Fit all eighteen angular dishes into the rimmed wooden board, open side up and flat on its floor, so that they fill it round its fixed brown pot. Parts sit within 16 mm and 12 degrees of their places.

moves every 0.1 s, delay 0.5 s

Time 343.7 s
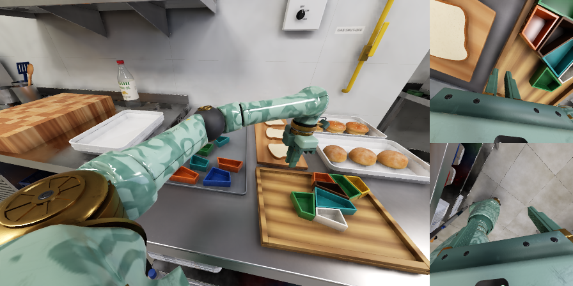C534 R599557203499600500564500423110e594518133 L567591350500600498507498400015e492546340 E550534

L498498499
hold
hold
hold
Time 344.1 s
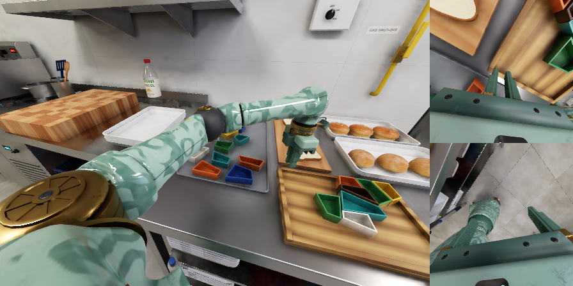C534 R599557203499600500564500423110e594518132 L566591350500600498507498400015e495546341 E550534

hold
L491499502500495500500
L481500506500488500500
L465500512500477500500
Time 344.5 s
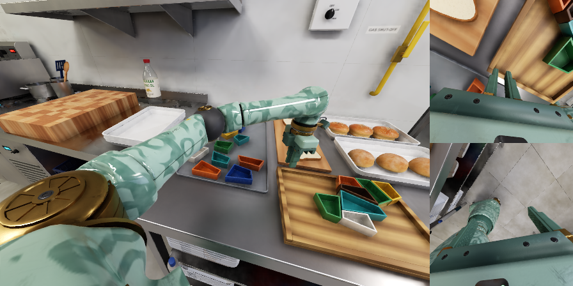C534 R599557203499600500564500423110e594518132 L566591350500600498507498400015e495546341 E550534

L451499516500468500500
L441499519500462500500
L436500520499461501500
L435500521499468501500
